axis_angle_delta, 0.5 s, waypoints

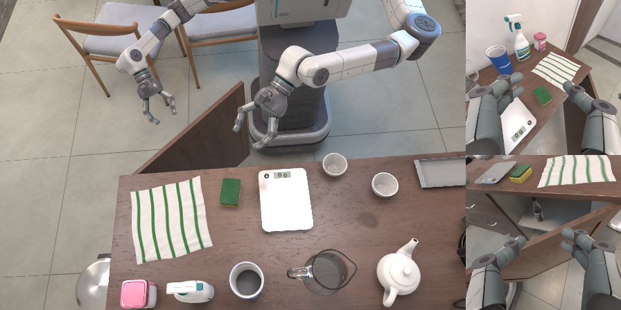R 425 -549 884, 71 38 -59, 37 -92 -15, 55, tips 0 -36 145, 12 36 146, -12 36 147. L 664 -237 1124, 59 -62 -52, -73 -69 0, 63, tips 0 40 146, 12 -39 146, -12 -39 147. Camera 1113 -227 1971, -42 -6 -91, 4 100 -8

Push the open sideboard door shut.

right position: -5.7 3.7 -10.9; rotation: -0.67 -0.33 -0.66 10.6; gripper: 5.2; thumb: 0.0 0.1 0.1; index: 0.0 -0.2 0.0; middle: 0.0 -0.1 0.0
left position: 0.0 0.0 0.0; gripper: 6.3; thumb: 0.0 0.0 0.0; index: 0.0 0.0 0.0; middle: 0.0 0.0 0.0
